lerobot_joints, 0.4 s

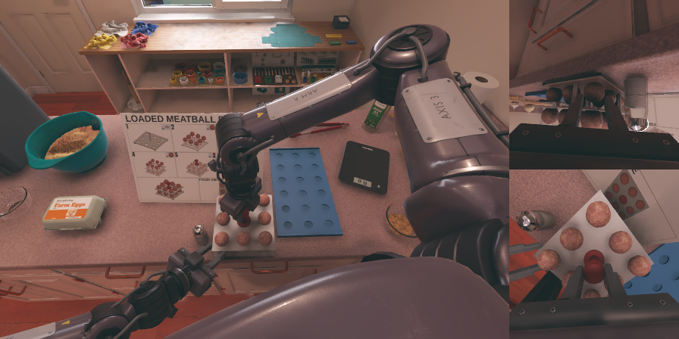R joints 97 32 -116 113 -67 -3 -42, 397 -114 117, 0 0 -100, 52 -85 0, 32. L joints 57 49 -122 118 19 -23 51, 348 -8 53, 43 -69 -58, 85 53 0, 34. Torso joints 902. Base. Head -23 53. Camera 124 -30 691, 55 -24 -80, -40 -92 0
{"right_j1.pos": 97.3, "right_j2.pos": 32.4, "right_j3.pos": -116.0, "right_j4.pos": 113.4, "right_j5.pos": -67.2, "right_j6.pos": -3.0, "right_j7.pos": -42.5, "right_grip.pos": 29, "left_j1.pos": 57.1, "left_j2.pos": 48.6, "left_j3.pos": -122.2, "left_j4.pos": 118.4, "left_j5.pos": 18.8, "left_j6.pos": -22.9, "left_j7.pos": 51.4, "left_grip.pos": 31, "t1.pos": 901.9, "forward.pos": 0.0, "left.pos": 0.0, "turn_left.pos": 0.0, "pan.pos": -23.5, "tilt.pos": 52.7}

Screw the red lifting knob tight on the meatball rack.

{"right_j1.pos": 91.9, "right_j2.pos": 33.8, "right_j3.pos": -110.6, "right_j4.pos": 112.2, "right_j5.pos": -71.2, "right_j6.pos": -5.9, "right_j7.pos": 4.4, "right_grip.pos": 0, "left_j1.pos": 56.5, "left_j2.pos": 48.1, "left_j3.pos": -122.3, "left_j4.pos": 117.4, "left_j5.pos": 19.4, "left_j6.pos": -22.4, "left_j7.pos": 51.2, "left_grip.pos": 31, "t1.pos": 907.2, "forward.pos": 0.0, "left.pos": 0.0, "turn_left.pos": 0.0, "pan.pos": -23.4, "tilt.pos": 52.7}
